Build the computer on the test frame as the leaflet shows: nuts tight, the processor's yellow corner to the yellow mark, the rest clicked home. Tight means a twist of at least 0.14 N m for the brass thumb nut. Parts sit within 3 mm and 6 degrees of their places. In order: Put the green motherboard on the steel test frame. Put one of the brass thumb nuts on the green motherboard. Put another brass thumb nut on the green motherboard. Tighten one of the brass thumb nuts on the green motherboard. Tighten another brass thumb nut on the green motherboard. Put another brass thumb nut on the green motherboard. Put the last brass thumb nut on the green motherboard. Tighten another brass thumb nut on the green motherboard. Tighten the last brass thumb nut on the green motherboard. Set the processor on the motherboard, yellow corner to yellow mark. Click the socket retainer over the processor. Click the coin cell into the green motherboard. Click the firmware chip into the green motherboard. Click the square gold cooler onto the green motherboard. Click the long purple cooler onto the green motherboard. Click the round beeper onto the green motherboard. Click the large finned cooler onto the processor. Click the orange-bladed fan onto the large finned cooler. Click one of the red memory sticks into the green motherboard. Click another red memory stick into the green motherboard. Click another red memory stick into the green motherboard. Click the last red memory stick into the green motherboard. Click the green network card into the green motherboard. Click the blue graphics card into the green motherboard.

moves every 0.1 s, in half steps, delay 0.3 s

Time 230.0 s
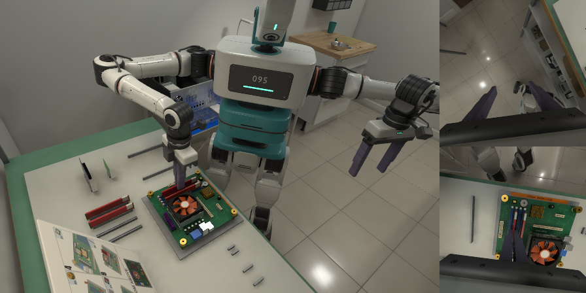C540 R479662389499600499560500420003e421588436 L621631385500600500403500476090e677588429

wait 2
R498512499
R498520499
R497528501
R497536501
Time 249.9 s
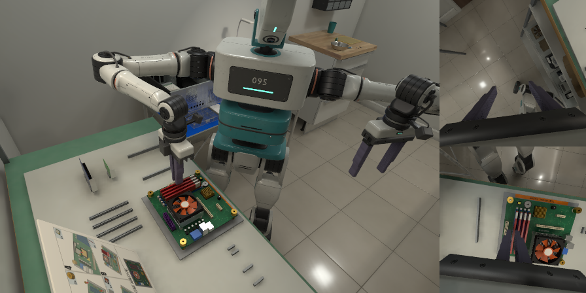C540 R476659393500600500560500420010e418587441 L621631385500600500403500476090e677590428

R500518500e501502498
R499526502e501502498
R499530504
R499532504
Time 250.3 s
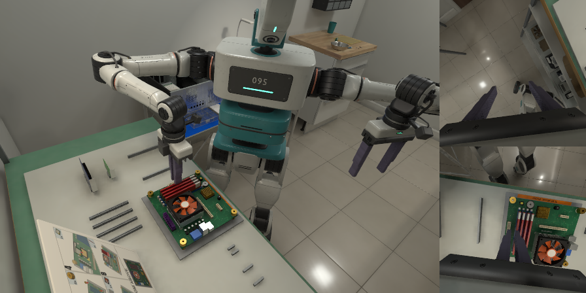C540 R476660394500600499560499420010e418588442 L621631385500600500403500476090e677589428

hold
hold
R499520502
R499506502
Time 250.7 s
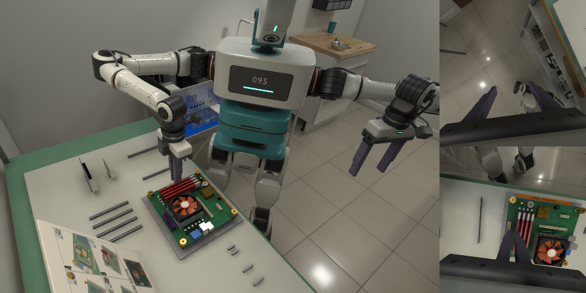C540 R476660394501600498560498420010e418587443 L621631386500600499403500476090e677589428

R501482503
R494458504501504503500
R467456508499524502500
R435472517500548500500
R412486520501564498500
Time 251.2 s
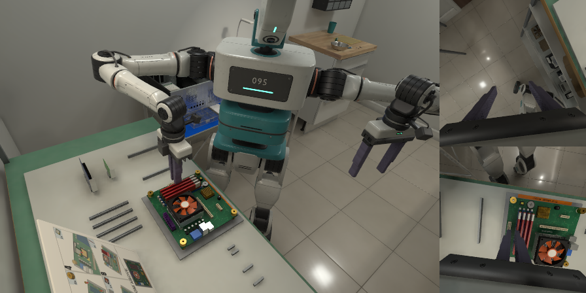C540 R476658394500600500560500420010e418586443 L620631385500600500403500476090e677590428

R402492523498570499500
R398496523500572500500
R398498523500574500500
R398502523499574502500
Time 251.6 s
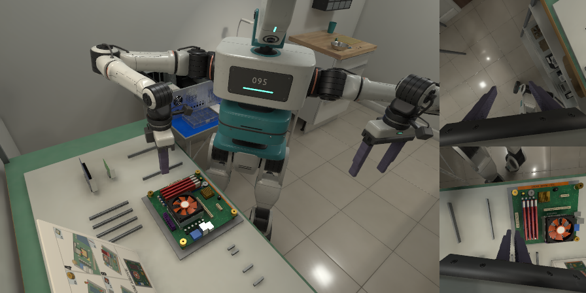C540 R461652398501600500526500403010e411587458 L620631385500600500403500476090e677589428

R398504523499572502500
R398506523499572502500
R400508524499572502500
R409514523500566500500
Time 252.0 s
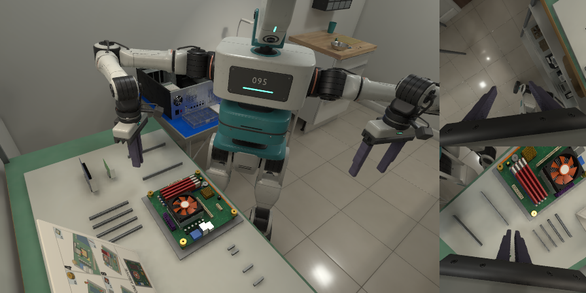C540 R438652403500600499470499405010e408590474 L620631385500600500403500476090e677589428

R421518520500556500500
R452522511501534503500
R486522503
R501514498
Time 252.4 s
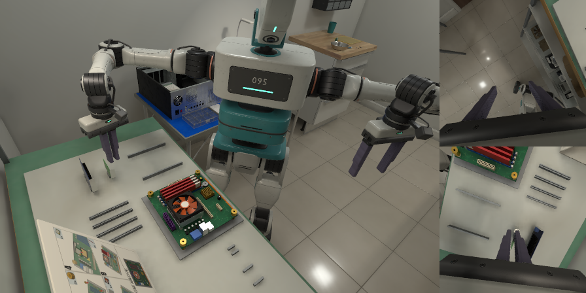C540 R417654408500600499426499432010e408592484 L621631385500600500403500476090e677589428

R501506498
hold
hold
hold
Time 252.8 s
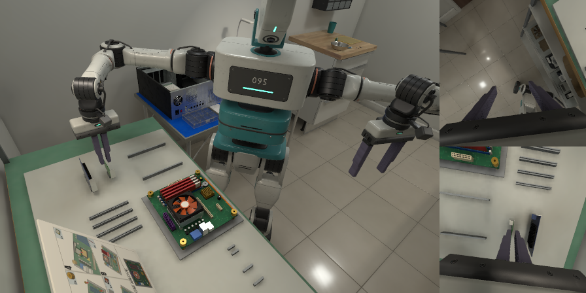C540 R413658409498600499420498440010e408593484 L621631385500600500403500476090e677589428

R504510501499500497500
R503518503500500496500
R501522503
R500522500
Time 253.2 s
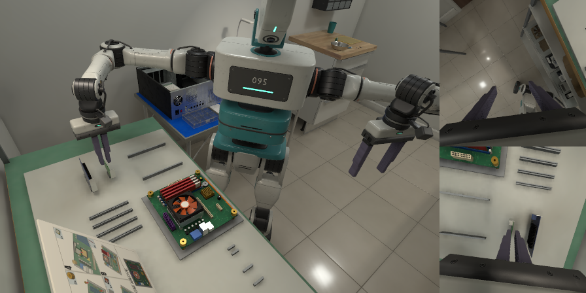C540 R414659409499600499420499440010e408593485 L621631385500600500403500476090e677589428

R500520500
R500520500
R500514500
R500506500
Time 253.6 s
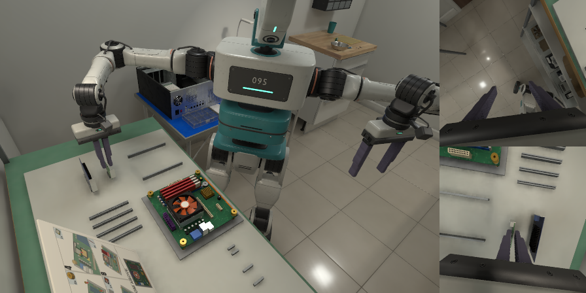C540 R414663409500600499420500440010e408593485 L621631385500600500403500476090e677589428

R500502500
hold
R500500500500500500490
R500500500
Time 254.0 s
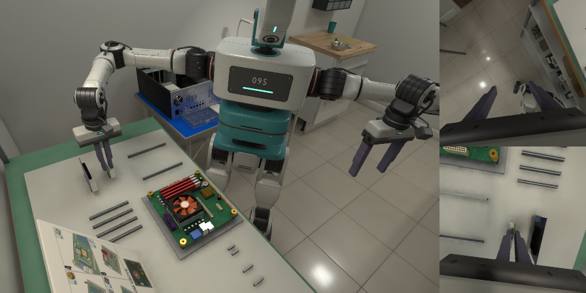C540 R414665409500600499420500440010e408594485 L621631385500600500403500476090e677589428

hold
hold
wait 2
R502492501
R502482501
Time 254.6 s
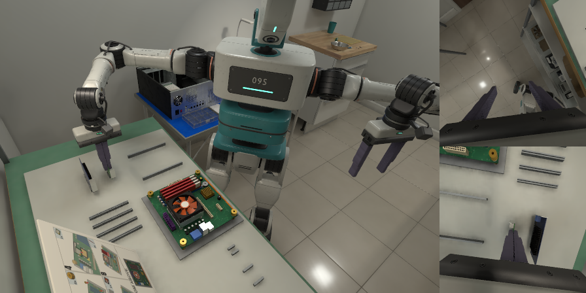C540 R414665409500600499420499440000e408594485 L620631385500600500403500476090e677589428

R502466501
R507456499
R532462489
R561472477e498484467 Le500502500
R581476470
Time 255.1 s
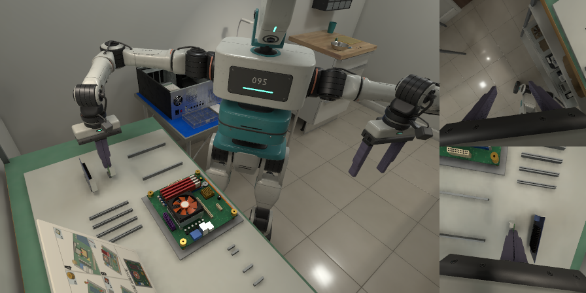C540 R414660409500600499420499440000e408593485 L621631385500600500403500476090e677589428

R591472468
R595474467
R596474465501500498500
R595474467e514474428
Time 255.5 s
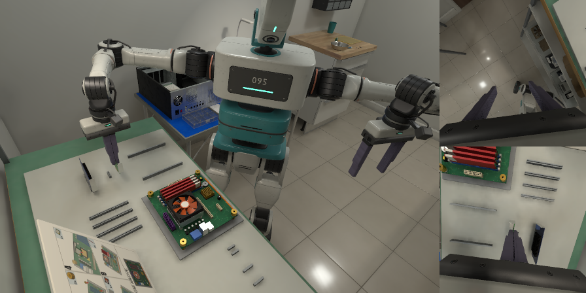C540 R428654404500600499420499440000e408590476 L621631385500600500403500476090e677590428

R595474467e519472426
R595472467e524474425
R593474467e531474422
R594474465e539472421
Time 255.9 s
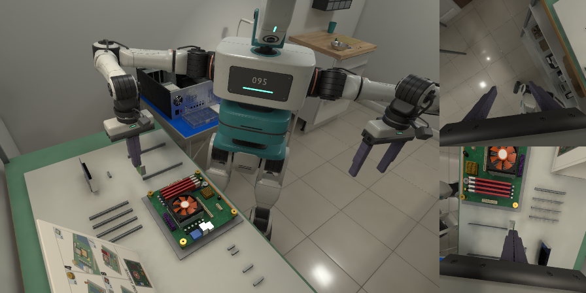C540 R446649398500600500420500440000e410586464 L620631385500600500403500476090e677590428

R596476465
R596482465
R595492467
R593508467
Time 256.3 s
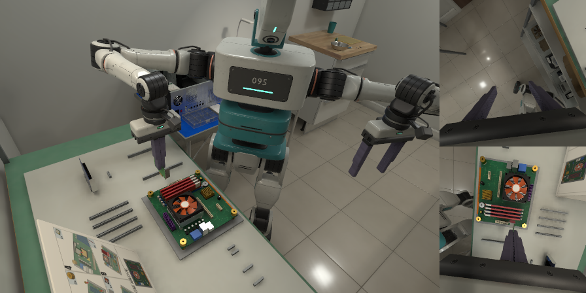C540 R467643390500600500420500440000e417580446 L621631385500600500403500476090e677590428

R593524467
R589538467
R586544468e567508441
R580542472
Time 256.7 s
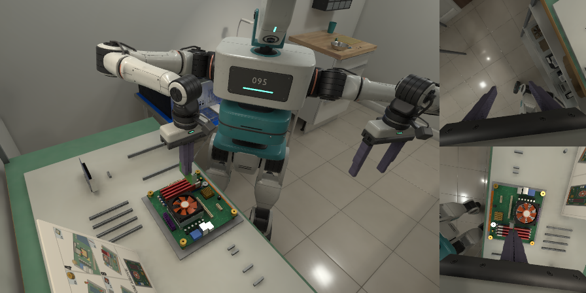C540 R491642382500600500420500440000e433577426 L621631385500600500403500476090e677590428

R569538474
R541532484
R511526494
R498516499
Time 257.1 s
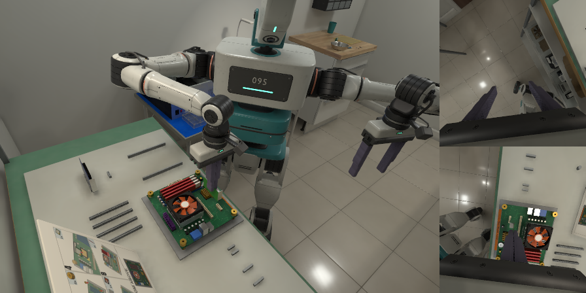C540 R507650376500600500420500440000e444579416 L621631385500600500403500476090e677590428

hold
hold
hold
hold
